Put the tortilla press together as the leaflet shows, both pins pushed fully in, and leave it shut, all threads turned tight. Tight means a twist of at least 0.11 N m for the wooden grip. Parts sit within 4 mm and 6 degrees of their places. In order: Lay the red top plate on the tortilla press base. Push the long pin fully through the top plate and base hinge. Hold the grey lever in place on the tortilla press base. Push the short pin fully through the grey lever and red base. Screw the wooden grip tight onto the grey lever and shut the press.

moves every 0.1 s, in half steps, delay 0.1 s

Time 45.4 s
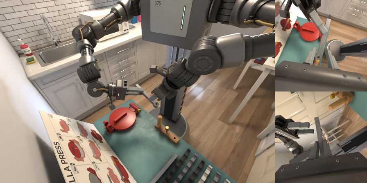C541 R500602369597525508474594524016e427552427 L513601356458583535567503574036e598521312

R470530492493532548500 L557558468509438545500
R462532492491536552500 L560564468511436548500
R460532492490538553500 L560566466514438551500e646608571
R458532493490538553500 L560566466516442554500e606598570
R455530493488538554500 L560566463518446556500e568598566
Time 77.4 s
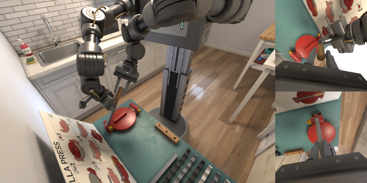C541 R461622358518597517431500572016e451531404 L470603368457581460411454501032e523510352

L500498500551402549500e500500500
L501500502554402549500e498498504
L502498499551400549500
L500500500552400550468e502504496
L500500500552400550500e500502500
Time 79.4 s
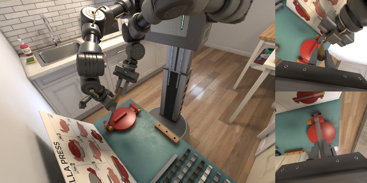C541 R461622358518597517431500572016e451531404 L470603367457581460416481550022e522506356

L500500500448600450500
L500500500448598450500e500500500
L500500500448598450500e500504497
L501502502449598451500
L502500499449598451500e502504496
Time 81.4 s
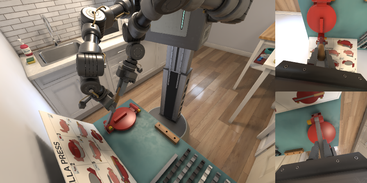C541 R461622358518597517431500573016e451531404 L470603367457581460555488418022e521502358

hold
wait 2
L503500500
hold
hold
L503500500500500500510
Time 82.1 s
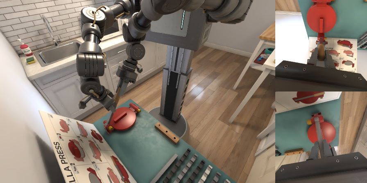C541 R461622358518597517431500573016e451531404 L470603367457581460555488418022e521502358

hold
hold
hold
L498498501511480509500
L500498500530444527500
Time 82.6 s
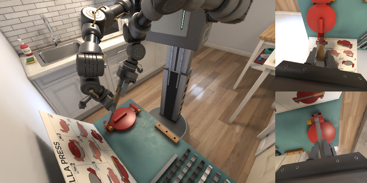C541 R461622358518597517431500572016e451531404 L471603367457581460555488417032e521503358

L500500500546414542500
L500500500551404549500
L501500502551404549500
L500498500551402549500
L500500500551400549500e502520490
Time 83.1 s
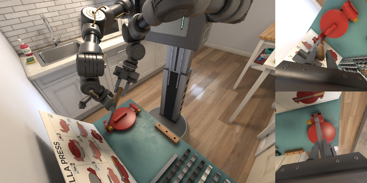C541 R461622358518597517431500573016e451531404 L471603367457581460590534472032e522508354

L500500500552402550500e500500500
L501500502552402550500
L501498502551402549500e500500500
L501500502553402547500e498496504
L500498500551402549500
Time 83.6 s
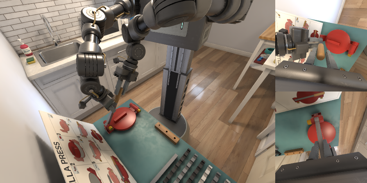C541 R461622358518597517431500573016e451531404 L471603367457581460545558568032e523510353

L500500500552402550500e500500500
L500500500552402550500e500502500
L500500500551402549500e498496504
L501500502553402547500e498496504
L501500502551402549500
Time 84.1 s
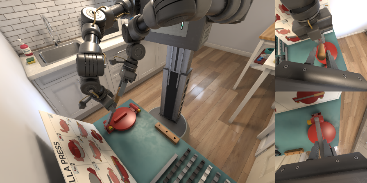C541 R461622358518597517431500573016e451531404 L471603367457581460464525590032e523510353

L500498500552402550500e500500500
L500500500552400550500e500500500
L502498499552400550500
L501500502554402549500e500500500
L500500500553402547500
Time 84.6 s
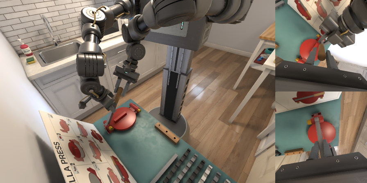C541 R461622358518597517431500573016e451531404 L471603367457581460410467529032e523511352

L500498500551402549500e498494504
L501500502551402549500e498496504
L500498500552402550500e500500500
L501500502554402549500e500494503
L501500502554400549468
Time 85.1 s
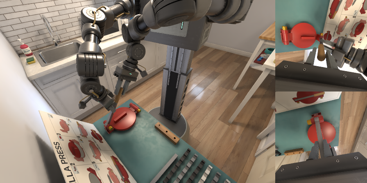C541 R461622358518597517431500573016e451531404 L471603367457581460446441440032e523510352

L500500500551402549500e502512493
L500500500541422539500
L502500499522458520500
L502500499497506497500
L502500499471554472500
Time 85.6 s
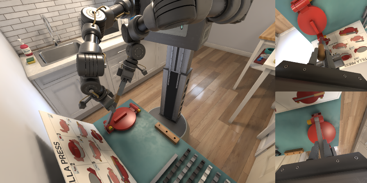C541 R461622358518597517431500573016e451531404 L471603367457581460518464408022e523512351

L500502500454584458500e494476515
L500502500447596453500
L500502500448598450500e492470522
L499502498448598450500
L499502498448598450500e496492508
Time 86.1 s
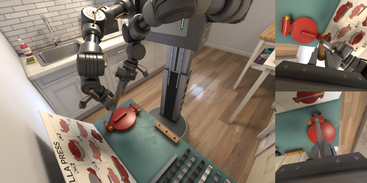C541 R461622358518597517431500573016e451531404 L471603367457581460449441437022e522507354

L500502500448600450500
L500502500448600450500e502508493
L500502500448598450500
L500502500449598451500e498498504
L500502500448600450500e502504496
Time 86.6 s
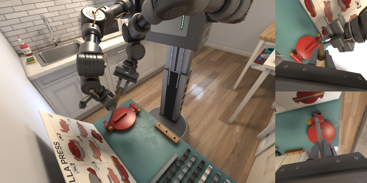C541 R461622358518597517431500573016e451531404 L471603367457581460410465525022e522506355

L500502500448598450500
L502502499446598451500e500506497
L500502497446600451500
L500502500448600450500e502502496
L499500498446600448500e500504497
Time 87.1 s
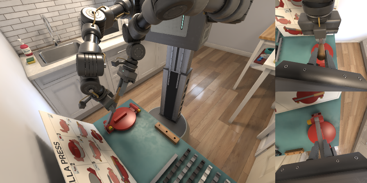C541 R461622358518597517432500573016e451531404 L471603367457581460459522589022e522506356

L500500500448600450500
L500500500446602451500e502504496
L500500500446602451500
L501500502448600450500e500500500
L500500500446600448500e500500500
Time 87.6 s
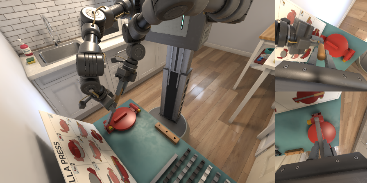C541 R461622358518597517431500573016e450531404 L471603367457581460549559564023e522506355

L501500502448598450500
L501502502448600450500e502504496
L501500502448600450500
L501502502448600450500e500506497
L500500500446600448500e498502501
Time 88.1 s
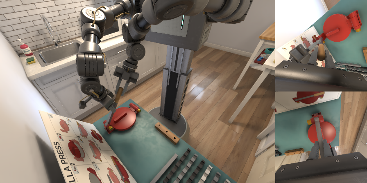C541 R461622358518597517432500573016e451531404 L470603367457581460590536476023e522506355

L500500500448600450500
L502500499457580461500
L500500500476544478500
hold
hold
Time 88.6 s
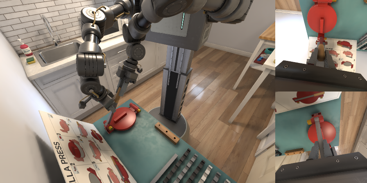C541 R461622358518597517432500573016e451531404 L471603367457581460556489418022e521504357

hold
L502500499500500500529
hold
hold
hold
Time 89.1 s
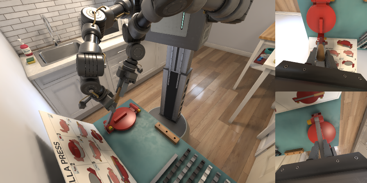C541 R461622358518597517431500573016e451531404 L471603367457581460555488417037e521504357

hold
hold
L503494503
L508484509
L517468514
L529452522
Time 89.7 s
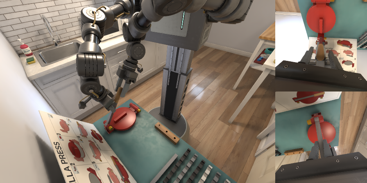C541 R461622358518597517431500573016e451531404 L471602368457581460555488417051e521503357

R500498500498500501500 L541446515503496503500
R501500502497500503500 L551452496505488506500
R504504505494500508500 L561466467511478509500
R508508506487500513500 L568480441514472514500
R511514509481500518500 L572492427517468514500
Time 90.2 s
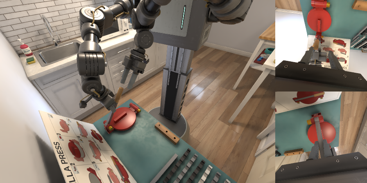C541 R461622359516598515431500572016e449531405 L482591368457581459561493421051e527492356

R513518513478500524500 L574496423518468516500
R513522513475500526500 L572496424518468516500
R513524513475500526500 L571494425516468516500e589496428
R513526513474500525500 L563494435513472513500e582496442
R512526511474500525500 L547496450511478509500e568498456
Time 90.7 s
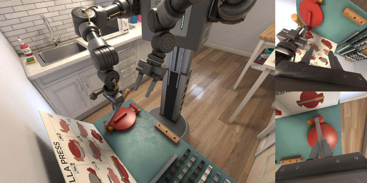C541 R464626361495600495431500573016e439532411 L500589350457581460580514441051e546491336

R509528511475500526500 L530498470508486506500
R509528511473500527500e526518484 L513498487
R506528508473500527500
R505528506473500527500
R504526505476500525500
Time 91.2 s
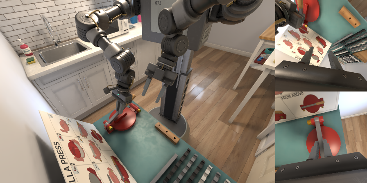C541 R466633364472592473431501573016e442536409 L507588343457581460585521451051e557491329

R503524503480498522500
R501520502483498520500
R501514502486500514500
R503508500489500509500 L500500500
R501506502492500506500
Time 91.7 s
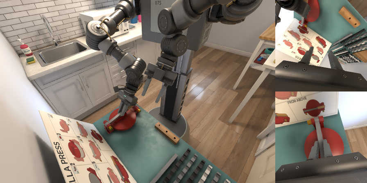C541 R467639364456579457431501572016e452545405 L506588343457581460585521451051e557491329

hold
hold
R500500500500500503500
hold
hold
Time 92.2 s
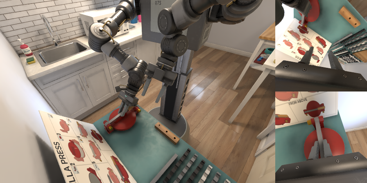C541 R467640364454576455431501572016e454547405 L506588343457581460585521451051e557491329

hold
hold
R500502500 L498500501
hold
hold
hold
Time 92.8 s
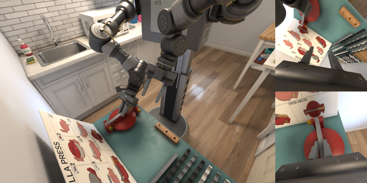C541 R467640364453576455431500572016e454547404 L506588343457581460585521451051e556492329

R500502500500500500528
hold
hold
hold
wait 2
R503496503
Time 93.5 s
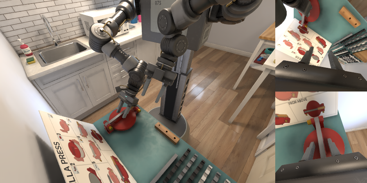C541 R467640364453576455431500572044e454547404 L506588343457581460585521451051e556492329

R508486509
R513470518500496500500e507470489
R515454534502492499500e509440482
R502444553503480497500e492414491
R481442568507468496500e450408518
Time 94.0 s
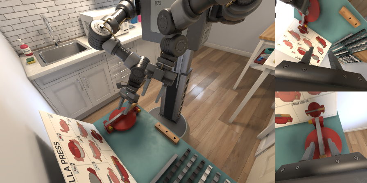C541 R469635368455577454429501570044e455541403 L506589343457581460585521451051e556492329

R463446578512460495500e393428556
R456448578510456494500e352452598
R458456569506460495500e354476619 L496500501
R470466548503470497500e384500610
R485478526502482499500e425514581
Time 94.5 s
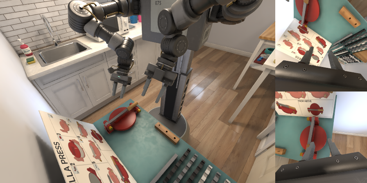C541 R462622385473581448411499545044e431526418 L506589343457581460585521451051e557492329

Re463514544
R501498502
hold
hold
hold
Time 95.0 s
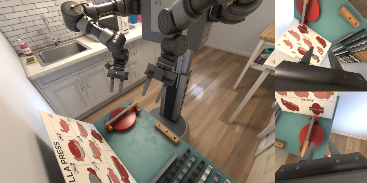C541 R460619388478582447407500537044e422528428 L506588342457581460585521451051e557492329

hold
hold
R500500500
hold
hold
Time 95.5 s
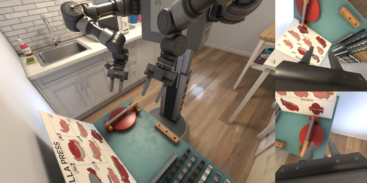C541 R460619389478582447407500538044e422528428 L506588343457581460585521451051e556492329

hold
hold
R501500502
L500500500
hold
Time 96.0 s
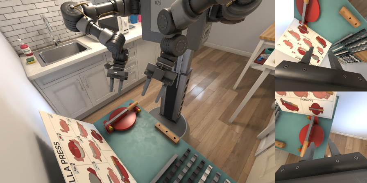C541 R460619389478582447407500538044e422528428 L506588343457581460585521451051e556492329

hold
hold
hold
hold
hold
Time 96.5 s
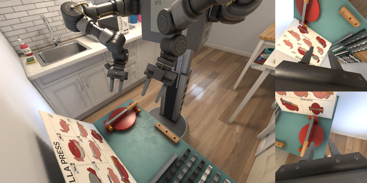C541 R460619389478582447407500538044e422528428 L506588343457581460585521451051e556492329

hold
hold
hold
hold
hold
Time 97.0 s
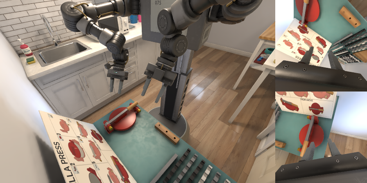C541 R460619389478582447407500538044e422528428 L506588343457581460585521451051e556492329

done
